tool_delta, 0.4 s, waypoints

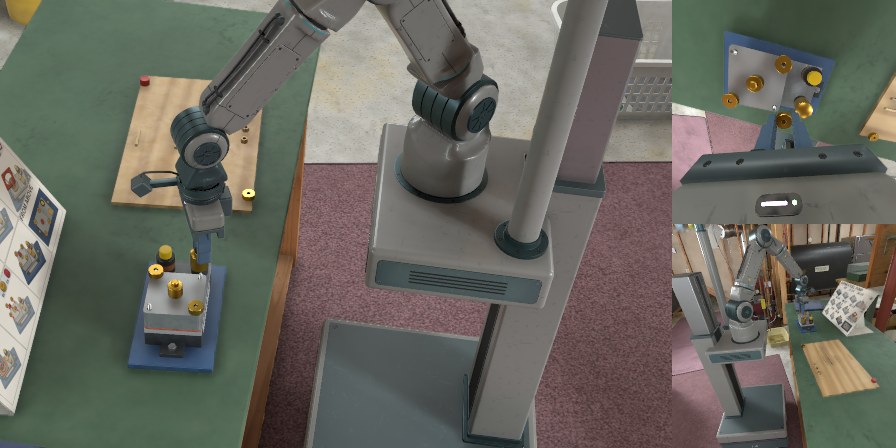R -119 1150 1159, 0 100 1, -30 -1 95, 21. Base. Camera 1286, 5 68 73, 100 -8 0

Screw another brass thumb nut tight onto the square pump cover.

R505485509500500491479 B500500500
